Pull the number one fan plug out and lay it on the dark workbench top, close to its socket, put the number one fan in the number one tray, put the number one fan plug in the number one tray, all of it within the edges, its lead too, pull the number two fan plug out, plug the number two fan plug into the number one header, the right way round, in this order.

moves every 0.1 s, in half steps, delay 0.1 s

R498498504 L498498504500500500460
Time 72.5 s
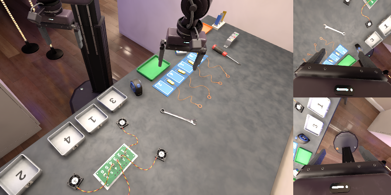C554 R430607387500600500400500507110e366496393 L535600359500600500400500507110e545513431

R498490504 L492498494497502501460e495492491
R497476501 L480498481493508501460e488482486
R497464501 L466498462490514504500e488484478
R497454503 L453498446484518506500e490494472
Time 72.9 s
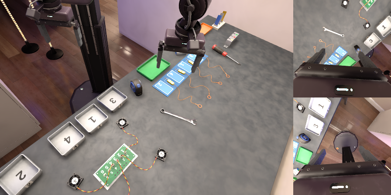C554 R430604387500600500400500507110e365495394 L532601356499600497401499511104e544511430

R497456501 L445498434482522508460
R498468504 L441498430479524509460
R499482502 L439500427479524509464
L440500425479524509500
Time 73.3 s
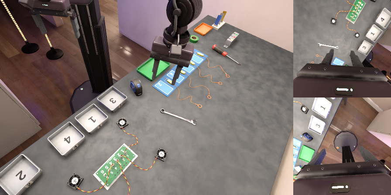C554 R430596388500600500400500507110e362491397 L520601340491598484404496529047e542510423

L440498425479524509500
L440496425479524509500
R498498504 L439498427477524508500
L440498425476526510500
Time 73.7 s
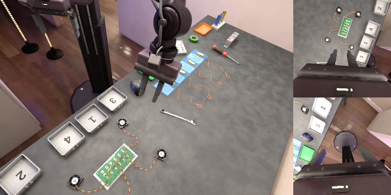C554 R430595387500600500400500507110e362491398 L506601321480594471413497549032e537510412

L445496429479524509500
L452496439482520508500
L461496453484516506500
L474496470490510504500
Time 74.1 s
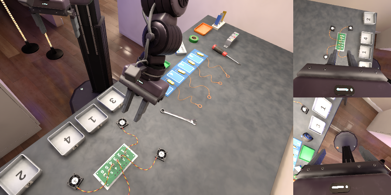C554 R430595387500600500400500507110e362491398 L496601308470588464421499561032e534512405

L485496485
L494498498497502501500
hold
hold
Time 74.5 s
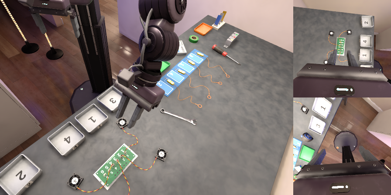C554 R430595387500600500400500507110e362491398 L494601304468587462423500564032e532513402

hold
R497500503
hold
L496494505
hold
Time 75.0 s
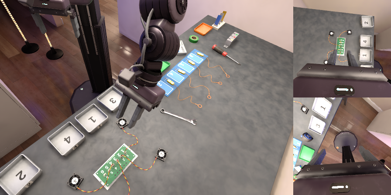C554 R430595388500600500400500507110e362491398 L494601305468586462423500564032e533513402

hold
hold
R499502502 L499502502
R499510502e503512499 L498510504e494510493
R497522503e500524500 L498520504e495522496
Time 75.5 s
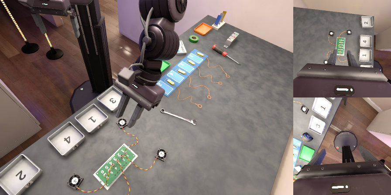C554 R430596388500600500400500507110e362491398 L494601305468586462423500564032e533513402

R497532503e500536500 L498530504e495536496
R497540501e503544499 L497540501e496544494
R499548502e504548495 L497548501e497548492
R499550502e505548493 L498550504e497548492
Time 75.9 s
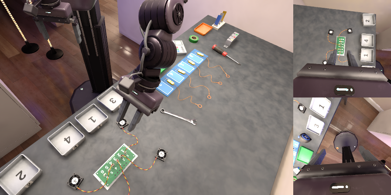C554 R430604387500600500400500507110e362501397 L494610305468586462423500564032e532522402

R498548504e504546495 L498546504e498546495
R498542504e503544499 L498540504e498544495
R497540503e501542498 L498538504e498544495
R497536503e500540500 L498534504e498540495
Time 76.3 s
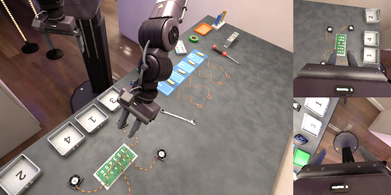C554 R430614388500600500400500507110e363508397 L494620305468586462423500564032e532530402

R497538503e501540498 L499536502e496540494
R499540502e503542497 L499540502e496542494
R499540502e503542497 L499540502e496542494
R499536502e500540500 L498534504e497540497
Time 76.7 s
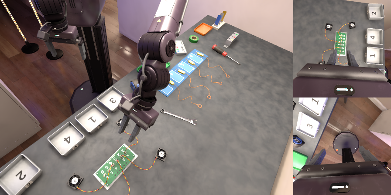C554 R430623388500600500400500507110e363517397 L494629305468586462423500564032e532539402

R498538504e500542500 L497536503e498542495
R497540503e501542498 L497540503e496544494
R497540501e503542499 L499538502e496542494
R499538502e503542499 L499536502e498542495
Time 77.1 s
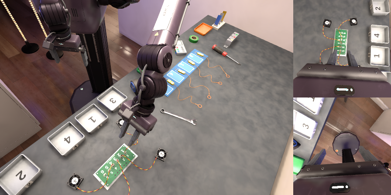C554 R430632388500600500400500507110e363526397 L493638305468586462423500564032e532548402

R499538502e503542499 L499538502e498542495
R498536504e500540500 L498534504e497540497
R498526504e498536504 L498526504e496536498
R497514503e498524504 L497514503e496524498
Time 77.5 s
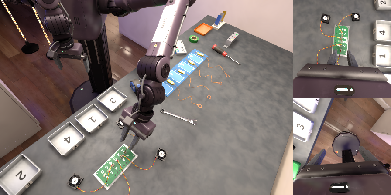C554 R430641388500600500400500507110e363535397 L494647305468586462423500564032e532557402

R497504501 Le496510494
hold
hold
hold
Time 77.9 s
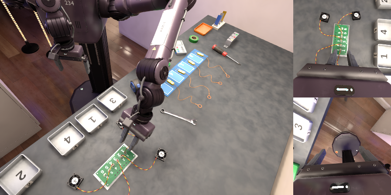C554 R430642388500600500400500507110e362538398 L493648305468586462423500564032e532560402

L499498502
hold
hold
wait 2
L497512497500500500489
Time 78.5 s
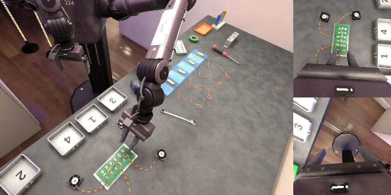C554 R430643388500600500400500507110e362538398 L494648305468586462423500564032e532560402

L497526492
L496530490
L495524491498502499500
L496518494
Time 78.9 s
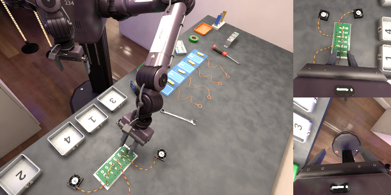C554 R430643387500600500400500507110e362538398 L493654303467587462424500564027e531561399

L495512496
L494510498
L496510500
L496504500
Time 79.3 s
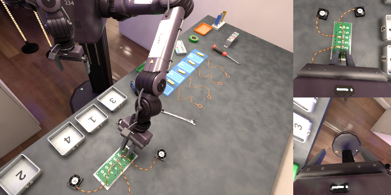C554 R430643388500600500400500507110e362538398 L492657301467586462424500565021e530563397

hold
hold
L499498502500500500479
hold
hold
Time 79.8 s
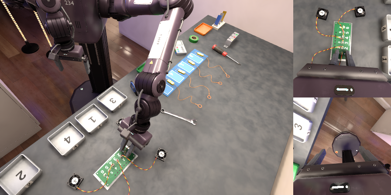C554 R430643388500600500400500507110e362538398 L492658301467586462424500565021e530564396

hold
hold
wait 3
L498490504
L498482504
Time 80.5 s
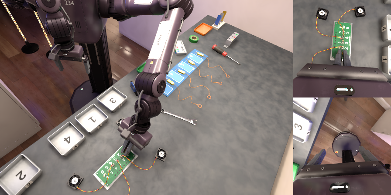C554 R430643388500600500400500507110e362538398 L492658301467586462424500565006e530564396

L498474504
L497466503
L495462507498500499500
L494476508
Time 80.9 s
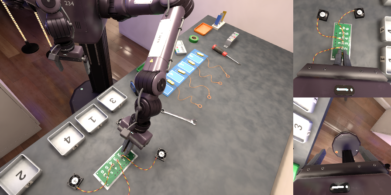C554 R430643387500600500400500507110e362538398 L492654301467586462424500565005e530562397

L497490503
hold
hold
hold
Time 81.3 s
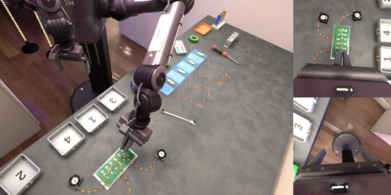C554 R430643387500600500400500507110e362538398 L492652302468587462424500565005e530561398

L480496516
L464498528
L452502538
L446512542
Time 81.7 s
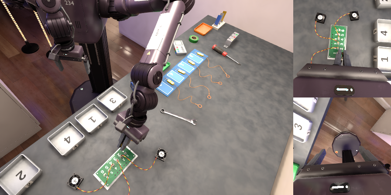C554 R430643388500600500400500507110e362538398 L488652304468587462424500565005e530560399

L462528528
L484542513
L495536507
L498522504500500500513
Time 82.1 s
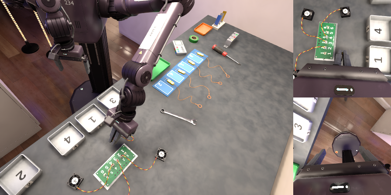C554 R430643387500600500400500507110e362538398 L480659310468587462424500565005e530562398

L498508504
hold
L499498502
hold
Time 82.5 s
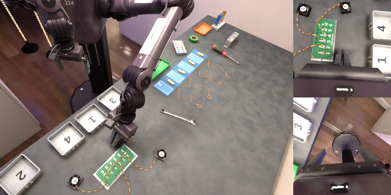C554 R430643388500600500400500507110e362538398 L480661310468587462424500565005e530563398

hold
hold
hold
hold
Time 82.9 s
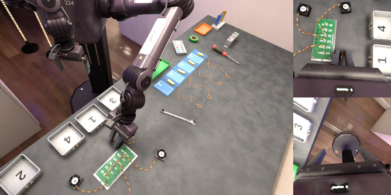C554 R430643387500600500400500507110e362538398 L480661310468587462424500565018e530563397

L497482503502502496500
L498464504505504493500
L501454513510506491500
L506454528514508486539
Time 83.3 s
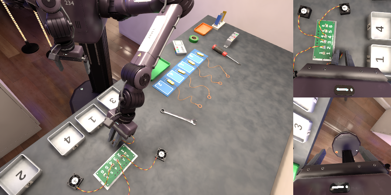C554 R430643387500600500400500507110e362538398 L480656311470589465425500567018e528559398

L514470556516510483500
L519492579516510483500
L521500580515510485500
L518502570514508486500
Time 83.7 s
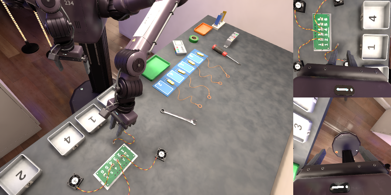C554 R430643388500600500400500507110e362538398 L482651322477595477430501571037e528553402

L513502553511506489500
L507502535508504492500
L503500519
hold
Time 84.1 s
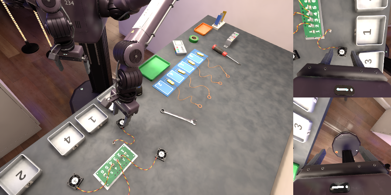C554 R430643388500600500400500507110e362538398 L486652333484598485433500575057e528550405

L499498502
hold
hold
L503514503500506500500
L507530505500510500500
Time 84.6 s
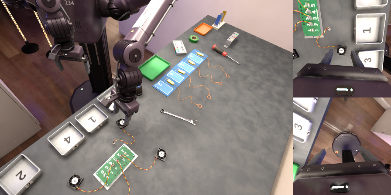C554 R430643388500600500400500507110e362538398 L486652334484598486434500575057e528550405

L507536503500508500500
L504532502500506500500
L501528503
L498522504
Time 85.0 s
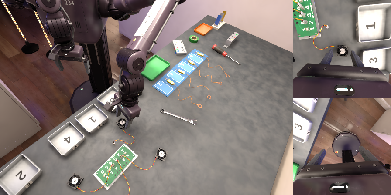C554 R430643387500600500400500507110e362538398 L487660334483598487439500579057e528553403

L498510504
hold
hold
L497498501500500500475
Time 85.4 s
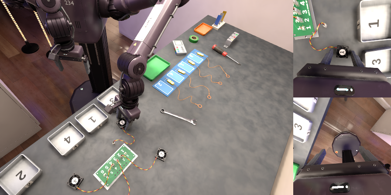C554 R430643388500600500400500507110e362538398 L488663334483598487439500579057e528554402

hold
L499498502
hold
hold
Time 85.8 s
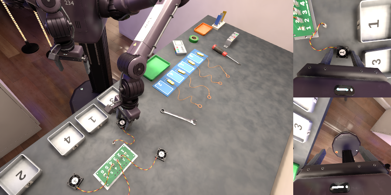C554 R430643387500600500400500507110e362538398 L488663334483598487439500579057e528554402

hold
hold
hold
L499498502498500499491
hold
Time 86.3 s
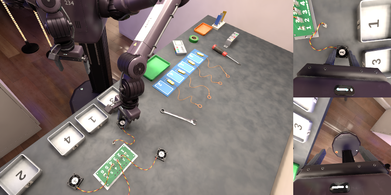C554 R430643388500600500400500507110e362538398 L488663334483598487439500579039e528554402

hold
L497480503500498500500
L493460501500496500500
L475448503500492500500
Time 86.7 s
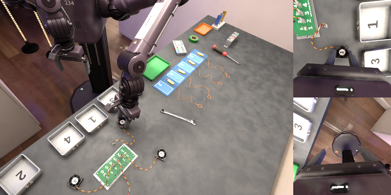C554 R430643387500600500400500507110e362538398 L487660334483598487438500578039e529554403

L455446505501490498500
L429462503501488498500e476492479
L408486503500488500500e476512460
L403498503500490500500e468516452
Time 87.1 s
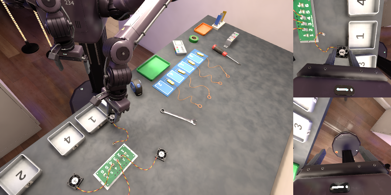C554 R430643388500600500400500507110e362538398 L475651335485598486431500573039e526550402

L405498504500490500500e462516452
L414498503499492502500e462516456
L427500504499492502500e462510462
L451508503
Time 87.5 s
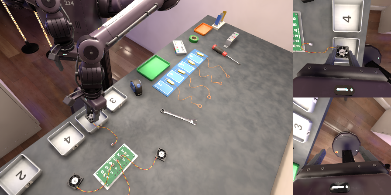C554 R430643387500600500400500507110e362538398 L456651334486598485426500568039e518553392

L475514503
L490510502
hold
hold
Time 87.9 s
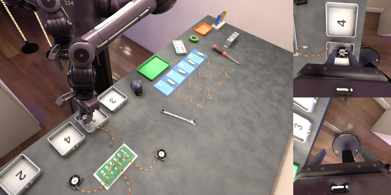C554 R430643387500600500400500507110e362538398 L450654335486598484425500567039e514554388

hold
hold
hold
hold
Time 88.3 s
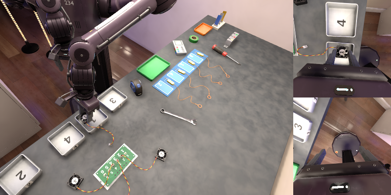C554 R430643388500600500400500507110e362538398 L450654335486598484426500567039e514554388

hold
hold
hold
hold
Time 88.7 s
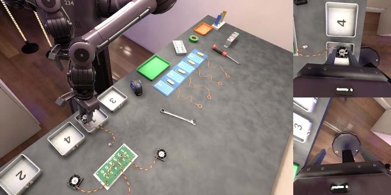C554 R430643388500600500400500507110e362538398 L450654335486598484426500567039e514554388

hold
hold
hold
L499512502
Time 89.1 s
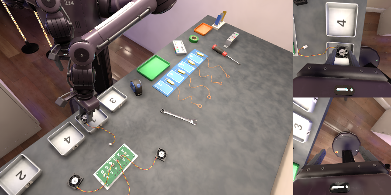C554 R430643388500600500400500507110e362538398 L450654335486598484426500567039e514554388

L499524502
L499528502
L497526501
L497520503
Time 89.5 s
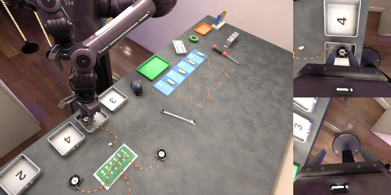C554 R430643387500600500400500507110e362538398 L451659335486598484426500567039e513556387

L498514504500500500510
L499506502500500500509
hold
hold
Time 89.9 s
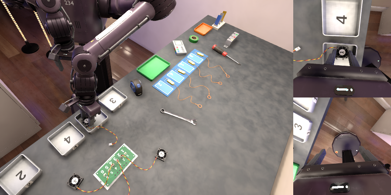C554 R430643388500600500400500507110e362538398 L451662335486598484426500567046e513558386

hold
hold
hold
hold
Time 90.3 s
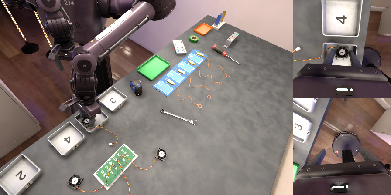C554 R430643388500600500400500507110e362538398 L450662335486598484426500567048e513558386

hold
L499480502500498500500
L500460500500494500500
L509446493500488500500
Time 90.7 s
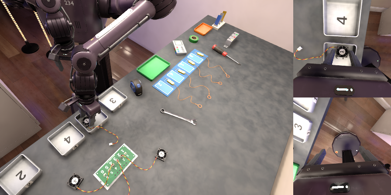C554 R430643387500600500400500507110e362538398 L451659334486598484425500566048e513557386

L520446482500486500476
L542466461500484500500
L561488441501484498500
L570498432501484498500
